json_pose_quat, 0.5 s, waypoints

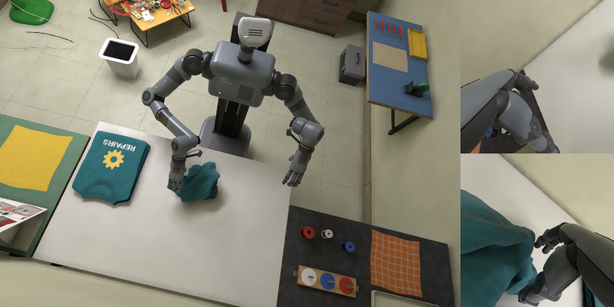R 570 -147 85, 0 1 -100, 100 2 0, 78, tips 17 0 123, 28 94 125, 6 94 125, -17 94 121. L 446 329 273, 0 0 -100, -100 0 0, 96, tips 17 13 122, 29 -106 123, 6 -107 125, -18 -107 121. Base. Camera 896 24 1324, -40 3 -92, -24 96 13
{"right": {"position": [0.570, -0.147, 0.085], "rotation": [0.002, -0.698, -0.716, -0.003], "gripper": 0.078, "thumb": [0.017, 0.000, 0.123], "index": [0.028, 0.094, 0.125], "middle": [0.006, 0.094, 0.125], "ring": [-0.017, 0.094, 0.121]}, "left": {"position": [0.446, 0.329, 0.273], "rotation": [0.000, 0.707, -0.707, 0.000], "gripper": 0.096, "thumb": [0.017, 0.013, 0.122], "index": [0.029, -0.106, 0.123], "middle": [0.006, -0.107, 0.125], "ring": [-0.018, -0.107, 0.121]}, "base": [0.000, 0.000, 0.000]}

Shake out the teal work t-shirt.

{"right": {"position": [0.570, -0.147, 0.073], "thumb": [0.017, -0.001, 0.123]}, "left": {"position": [0.447, 0.329, 0.273]}}
